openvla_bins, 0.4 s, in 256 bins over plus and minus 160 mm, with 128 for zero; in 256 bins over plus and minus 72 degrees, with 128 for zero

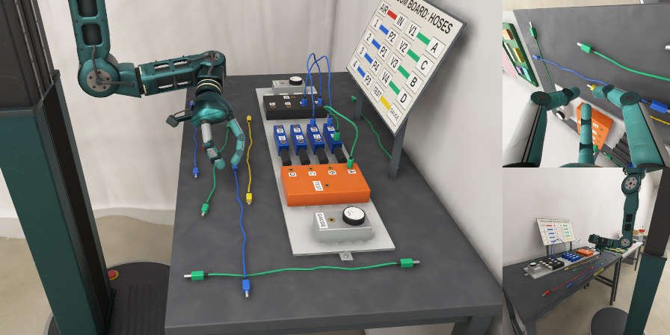R -61 -14 1043, 27 96 -1, 40 -10 91, 25, tips 0 -20 152, 18 10 152, -18 11 153. Base. Camera 647, 0 -84 -54

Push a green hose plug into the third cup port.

104 156 129 108 105 159 42 128 128 128 128 128 128 128 128 128 128 128 128
